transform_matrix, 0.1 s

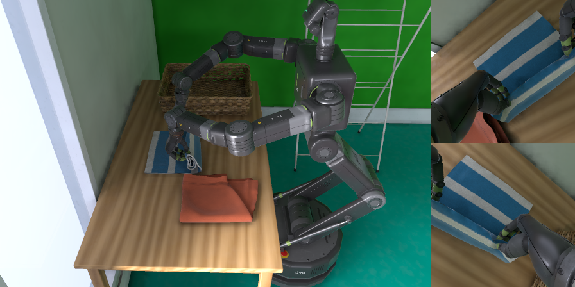R 558 -97 72, -54 11 -83, 84 6 -54, 3, tips 14 36 125, 22 52 126, 4 54 125, -13 49 122, -27 49 109. L 556 97 72, -54 -10 -84, -84 7 53, 4, tips 17 -34 125, 23 -52 125, 4 -52 126, -13 -47 122, -28 -49 109. Base. Camera 403 1298 1080, 1 -78 -62, -100 -2 0
right matrix: 0.012 0.840 -0.543 0.558 0.993 0.056 0.108 -0.097 0.121 -0.540 -0.833 0.072; gripper: 0.003; thumb: 0.014 0.036 0.125; index: 0.022 0.052 0.126; middle: 0.004 0.054 0.125; ring: -0.013 0.049 0.122; little: -0.027 0.049 0.109
left matrix: -0.006 -0.842 -0.539 0.556 -0.993 0.070 -0.099 0.097 0.121 0.535 -0.836 0.072; gripper: 0.004; thumb: 0.017 -0.034 0.125; index: 0.023 -0.052 0.125; middle: 0.004 -0.052 0.126; ring: -0.013 -0.047 0.122; little: -0.028 -0.049 0.109
base: 0.000 0.000 0.000

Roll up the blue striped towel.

right matrix: 0.008 0.858 -0.514 0.547 0.993 0.056 0.108 -0.098 0.122 -0.511 -0.851 0.074; gripper: 0.001; thumb: 0.019 0.070 0.109; index: 0.019 0.034 0.117; middle: 0.005 0.046 0.121; ring: -0.013 0.047 0.121
left matrix: -0.001 -0.860 -0.510 0.542 -0.993 0.063 -0.103 0.098 0.121 0.506 -0.854 0.075; gripper: 0.000; thumb: 0.020 -0.070 0.109; index: 0.019 -0.036 0.117; middle: 0.005 -0.043 0.121; ring: -0.012 -0.047 0.122
